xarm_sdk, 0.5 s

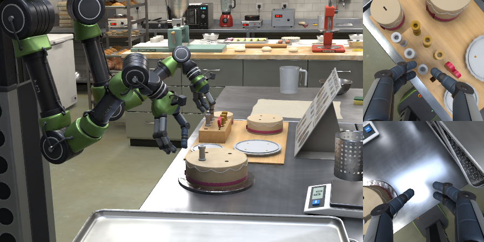R 520 -270 202, 30 -17 -94, -50 -87 0, 37, tips 0 -27 145, 12 27 146, -12 27 146. L 483 449 128, 22 28 -93, 71 -70 -4, 28, tips 0 23 145, 12 -22 147, -12 -22 146. Base. Camera 849 -1681 656, -21 94 -26, 98 21 -2
right.set_servo_cartesian([520.2, -270.3, 201.7, 179.9, -20.0, -29.9])
right.set_gripper_position(247)
right.move_thumb(0.0, -27.1, 145.3)
right.move_index(11.5, 26.6, 146.4)
right.move_middle(-11.5, 26.6, 146.4)
left.set_servo_cartesian([483.0, 449.1, 128.1, -177.5, -21.0, 44.7])
left.set_gripper_position(187)
left.move_thumb(0.0, 23.0, 145.2)
left.move_index(11.5, -21.5, 146.5)
left.move_middle(-11.5, -22.1, 146.2)
base.move(0.0, 0.0, 0.0)

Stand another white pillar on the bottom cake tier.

right.set_servo_cartesian([520.2, -270.2, 201.7, 179.9, -20.0, -29.9])
right.move_thumb(0.0, -27.4, 145.4)
right.move_index(11.5, 26.1, 147.0)
right.move_middle(-11.5, 26.1, 147.0)
left.set_servo_cartesian([482.7, 447.9, 86.1, -177.5, -21.0, 44.6])
left.set_gripper_position(184)
left.move_thumb(0.0, 22.9, 145.2)
left.move_index(11.5, -21.7, 146.5)
left.move_middle(-11.5, -21.4, 146.1)
base.move(0.0, 0.1, 0.0)
